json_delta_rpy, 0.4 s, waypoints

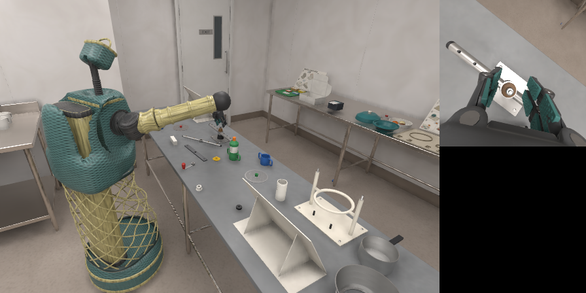R 861 -336 140, 43 -6 -90, -14 -99 -1, 52. Base. Camera -820 -1340 930, 76 46 -46, 52 -85 1

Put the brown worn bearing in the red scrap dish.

{"arm": {"position": {"x": 0.3, "y": -0.5, "z": -30.9}, "rotation": {"roll": 0.0, "pitch": -0.1, "yaw": -0.1}, "grip": 0.40}}
